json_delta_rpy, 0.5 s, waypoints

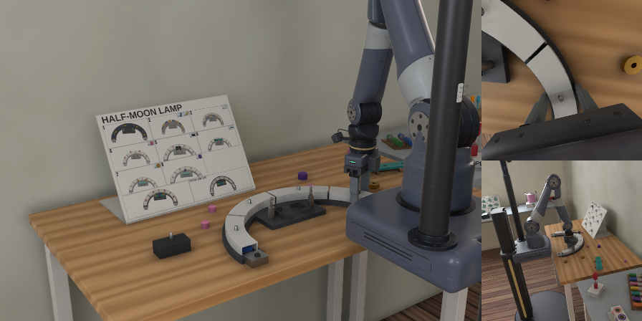R 329 -42 29, 0 1 -100, 39 -92 -1, 53. Base. Camera -697 984 612, 80 -51 -32, -55 -84 -1

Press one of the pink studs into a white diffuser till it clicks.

{"arm": {"position": {"x": 39.9, "y": -33.7, "z": 48.0}, "rotation": {"roll": 0.1, "pitch": -0.1, "yaw": -0.7}, "grip": 0.43}, "base": {"forward": 0.2, "left": -0.2, "turn_left": 0.0}}
